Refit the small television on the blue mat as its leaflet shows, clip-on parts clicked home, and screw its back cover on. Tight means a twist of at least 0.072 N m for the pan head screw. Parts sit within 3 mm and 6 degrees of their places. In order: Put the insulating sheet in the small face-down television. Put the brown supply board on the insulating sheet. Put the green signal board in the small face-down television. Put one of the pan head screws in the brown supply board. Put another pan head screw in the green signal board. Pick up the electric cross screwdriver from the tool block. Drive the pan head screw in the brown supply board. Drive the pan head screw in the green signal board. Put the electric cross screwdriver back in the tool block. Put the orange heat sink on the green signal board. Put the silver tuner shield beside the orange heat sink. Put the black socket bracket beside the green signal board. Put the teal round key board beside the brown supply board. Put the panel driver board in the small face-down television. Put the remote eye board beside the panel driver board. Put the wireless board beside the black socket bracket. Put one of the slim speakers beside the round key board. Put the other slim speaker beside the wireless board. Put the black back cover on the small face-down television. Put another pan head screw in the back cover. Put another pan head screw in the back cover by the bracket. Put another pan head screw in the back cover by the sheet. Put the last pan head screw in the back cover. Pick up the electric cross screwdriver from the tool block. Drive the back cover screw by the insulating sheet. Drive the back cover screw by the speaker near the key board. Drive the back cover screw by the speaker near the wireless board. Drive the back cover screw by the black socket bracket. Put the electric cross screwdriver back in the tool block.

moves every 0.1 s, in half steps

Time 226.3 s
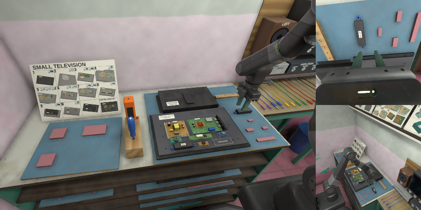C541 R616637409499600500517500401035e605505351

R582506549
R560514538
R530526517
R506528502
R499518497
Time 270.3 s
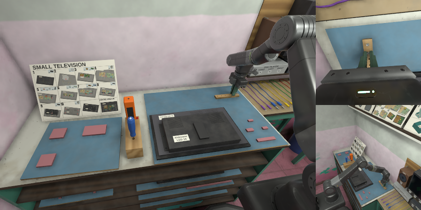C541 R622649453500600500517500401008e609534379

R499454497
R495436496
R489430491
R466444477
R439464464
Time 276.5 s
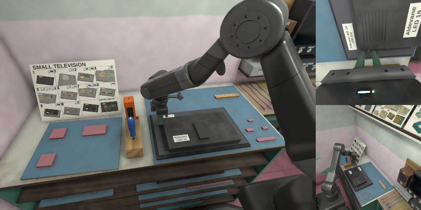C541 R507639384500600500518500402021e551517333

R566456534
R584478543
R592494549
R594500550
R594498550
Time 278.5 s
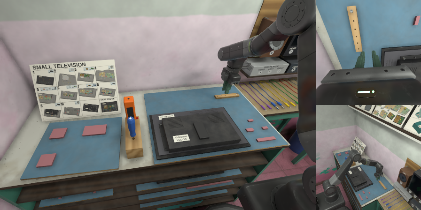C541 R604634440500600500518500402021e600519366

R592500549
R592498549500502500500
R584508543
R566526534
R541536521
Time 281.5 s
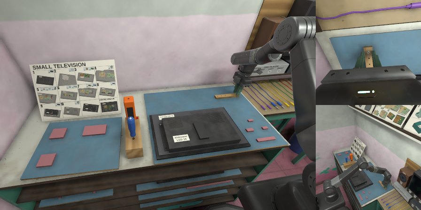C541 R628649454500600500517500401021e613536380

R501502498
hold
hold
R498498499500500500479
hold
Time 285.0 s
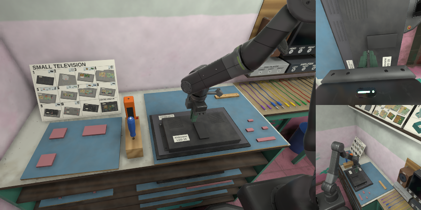C541 R542632377500600500517500401008e572501328

R421498430
R421498429
R421500429
R422500431
R423500434
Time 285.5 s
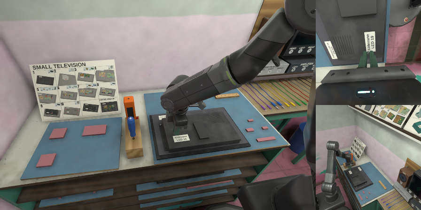C541 R521632358501600500517500401008e563501317

R432510439
R447524450
R470532473
R490530492
R502524501
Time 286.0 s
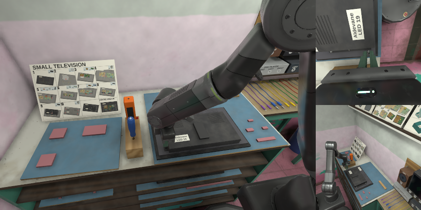C541 R511639349500600500517500401008e554506313

R504514502
hold
hold
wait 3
R504500500
hold
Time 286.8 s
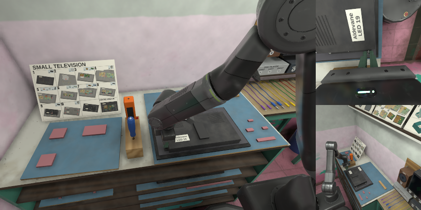C541 R512640350500600500517500401008e553507314

hold
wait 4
R500512500
R499524502
R499524502
R502516501
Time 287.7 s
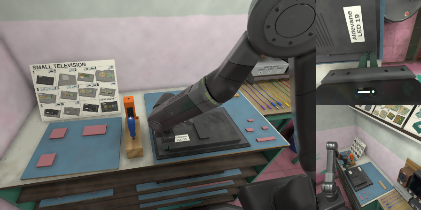C541 R511644350500600500517500401008e550509315

R503512499
R503510499
hold
hold
hold
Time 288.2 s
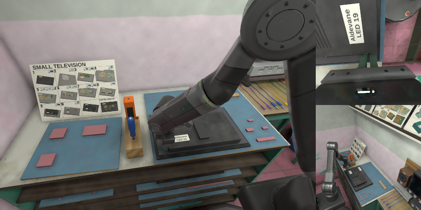C541 R511647350500600500517500401008e549510316

R503500499500498500540
R503500499500498500540
R503500499500500500540
R503500499500500500540
R502498501500500500540
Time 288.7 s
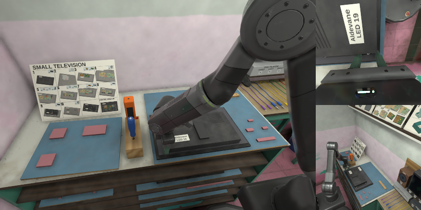C541 R512647350500600500518500402048e549510316

R502498501500500500522
hold
hold
hold
hold
R501488498
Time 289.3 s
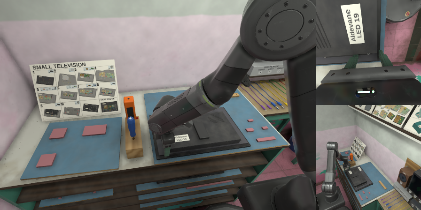C541 R511647350500600500517500402062e549510316

R501470498
R498446499
R498422499
R498408499
R499404497
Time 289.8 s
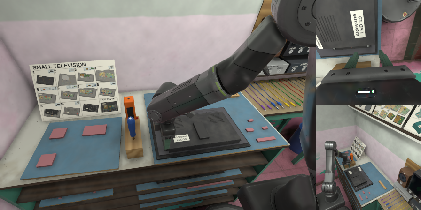C541 R511631350500600500517500402062e559502312

R497404497
R496402498
R496402498
R498404499
R488410508501500498500
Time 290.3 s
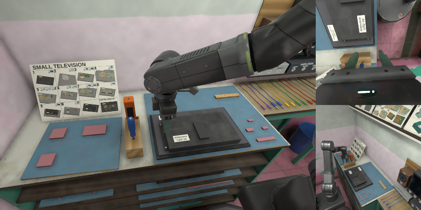C541 R510605350500600500517500402062e572494305

R468422526500500494500
R445446544502500490500
R428476559501500487500
R421496567502500486500
R419502570502500486500
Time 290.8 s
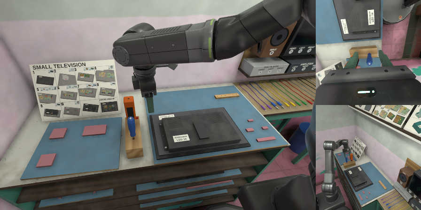C541 R494592361509600501518500402062e560501311

R423500570503500486500
R428500565503500488500
R439502553502500490500
R460506535503500493500
R479506519
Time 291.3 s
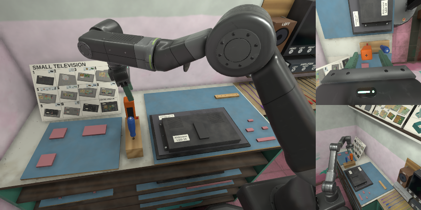C541 R476593377520598503517500401062e539522322

R493506506
R500506500
hold
hold
hold
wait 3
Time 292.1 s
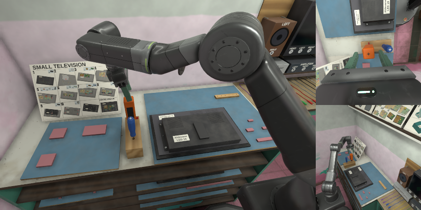C541 R474594378520598504517500402062e538524323

R503518499
R503538499
R503556499
R501564498500498500500
R501568498
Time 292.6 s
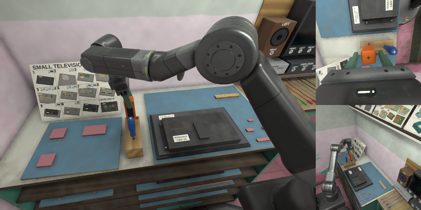C541 R474606378520598504518500402062e536526324

R503564499500500500500
R503548497
R503532497
R501514498
hold
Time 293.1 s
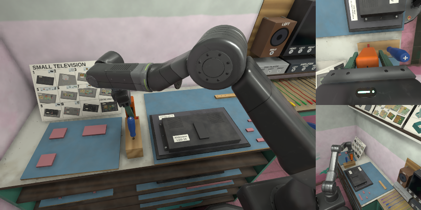C541 R474618378521598504518500402062e534530325

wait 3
R503498499500500500460
R503498499500500500460
R503498497500500500460
hold
hold
R503498499500500500460
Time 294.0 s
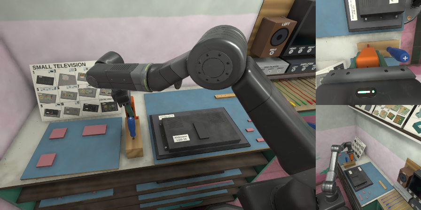C541 R474618377521598503518500402042e534530325

R502494501502500501490
R502480501502500501490
R502462501502500501490
R502442501
R503428499
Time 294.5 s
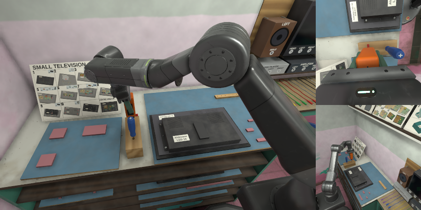C541 R474611378521598503518499402042e535528324

R503422499
R504426500502496501500
R518446503500478500500
R534470506500458500500
R543486507500446500500
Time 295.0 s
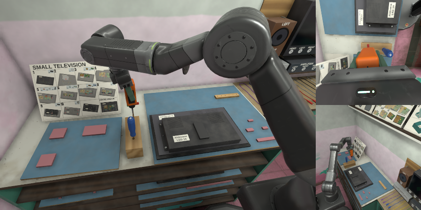C541 R478597379519598507534500406042e541520322

R544494508500442500500
R546496508500442500500
R546496508500440500500
R545496506500440500500
R545496506500442500500
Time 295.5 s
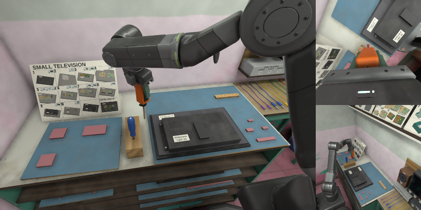C541 R489596381513598516578500438042e552509319

R544494508500442500500
R544494508500440500500
R545496506500440500500
R545498506500442500500
R545500506500442500500
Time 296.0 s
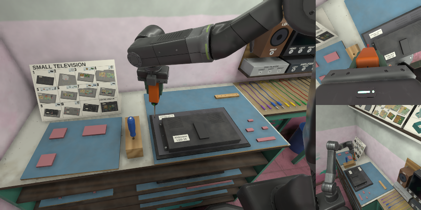C541 R501596384502598520599500489042e563501317

R541506506502444501500
R527518503502464501500
R513526499500484500500
R503522499
R503512499
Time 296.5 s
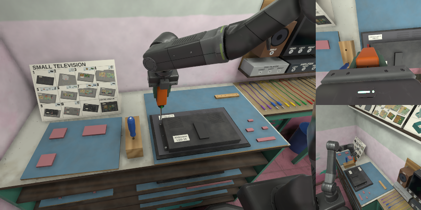C541 R506602385496598520598500518042e567499317

R503502497
hold
hold
hold
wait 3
R502512501
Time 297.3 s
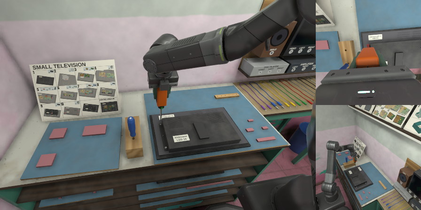C541 R507603385496598520598500517042e567499317

R502526501498500499500
R503528499
R501520498
R503512499
R503510499
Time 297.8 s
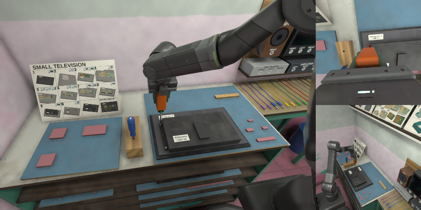C541 R506609385497598520598500517042e564502320

R503510499
R503512499
R503514499
hold
hold
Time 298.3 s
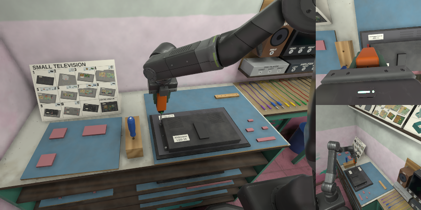C541 R506610385496598520598500517042e564502320

hold
R503516499
hold
hold
hold
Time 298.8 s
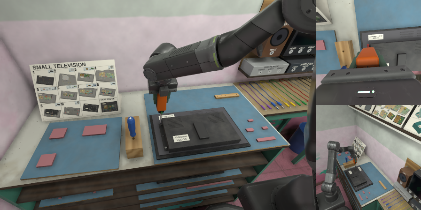C541 R506610385496598520598500517042e564502320

hold
hold
hold
hold
R503514499
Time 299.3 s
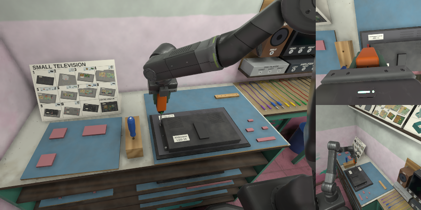C541 R506610385497598520598500517042e563502320

hold
R502514501
hold
R503514499
R503514499
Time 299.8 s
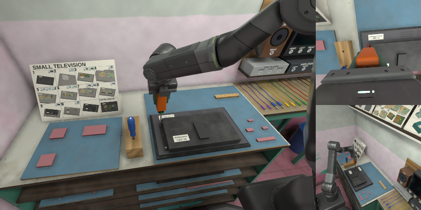C541 R506610385497598520598500517042e563502320

hold
hold
hold
R503512499499500502500
hold
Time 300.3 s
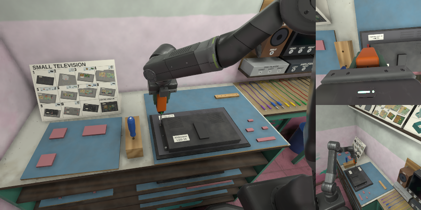C541 R506611385496598520598500518042e563502320

hold
hold
hold
hold
hold
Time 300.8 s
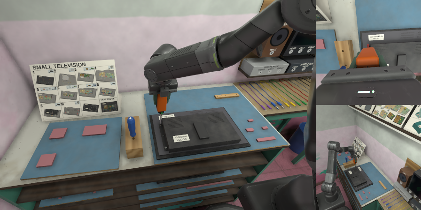C541 R507611385496598520598500520042e563502320

hold
hold
hold
R501504498500498500500
R501496498499494502500
R501490498499494502500
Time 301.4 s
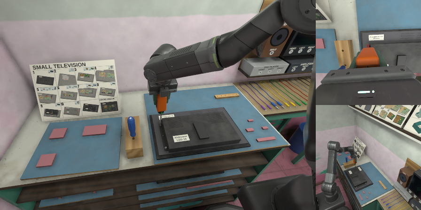C541 R506611385496598520598500522042e564502320

R501480498
R502464494
R506456485
R511466453500502500500
R514484419500504500500
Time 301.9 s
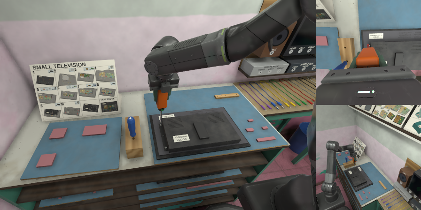C541 R507604381495598519597501523042e568498316

R514492402500506500500
R516496403500506500500
R516498409498504499500
R516498420498504499500
R511498442
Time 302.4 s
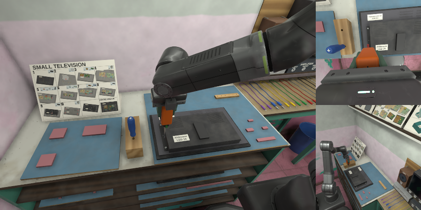C541 R511603357496598520598500518042e576492303

R508498464500502500500
R505502483
R502504494
hold
hold
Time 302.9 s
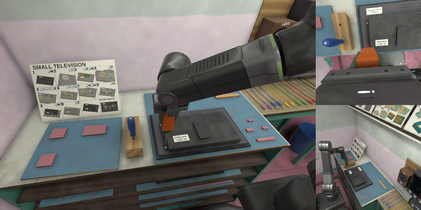C541 R512604352496598520599500517042e577491301

R503498499
hold
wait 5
R503510499
R503522499
R503522499
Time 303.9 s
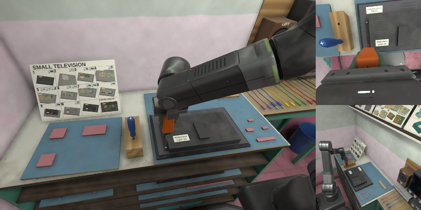C541 R512608352497598520599500517042e575492302

R503514499
R503510499
R503510499
R502510501
R503512499
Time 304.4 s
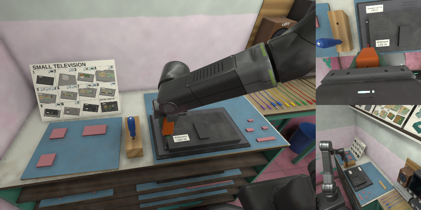C541 R512610352496598520599500517042e574493302

R503514499
hold
hold
hold
R502516501
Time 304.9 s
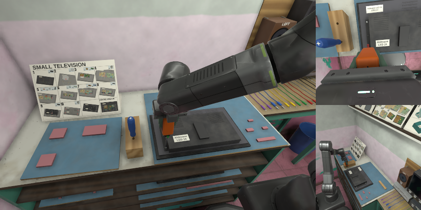C541 R512610352496598520599500517042e573493302

hold
hold
hold
hold
hold
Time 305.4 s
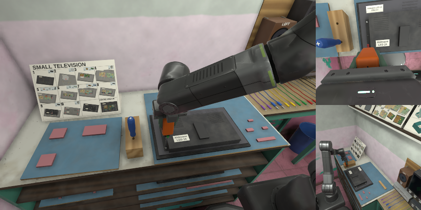C541 R512610352496598520599500517042e573493302

hold
R503514499
hold
R503514499
hold
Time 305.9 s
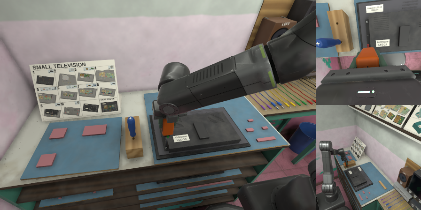C541 R512610352496598520599500517042e573493302

R502514501
hold
hold
R503514499
hold
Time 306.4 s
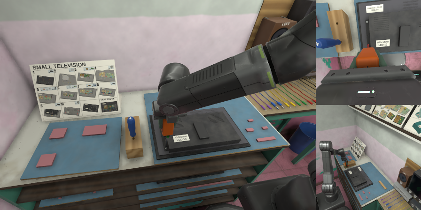C541 R512611352496598521598500517042e573493302

hold
R503512499
hold
hold
hold
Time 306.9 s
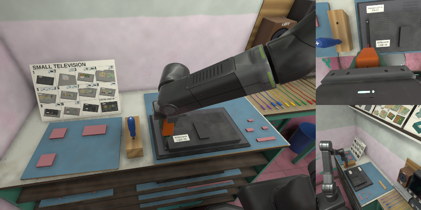C541 R512611352496598521598500518042e573493302

hold
hold
hold
hold
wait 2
R503504499497498501500
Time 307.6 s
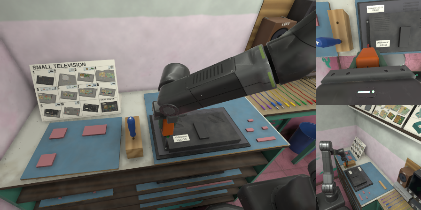C541 R512611352496598521598500519042e573493302

R503496499497494501500
R503488499498494499500
R501478498
R497460497
R498448499
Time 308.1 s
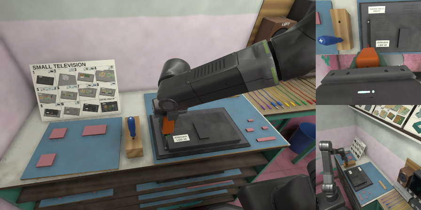C541 R512607352496598520597500523042e576492301

R524446504
R562456508500502500500
R591474511
R602490514500502500500
R606498516500502500500
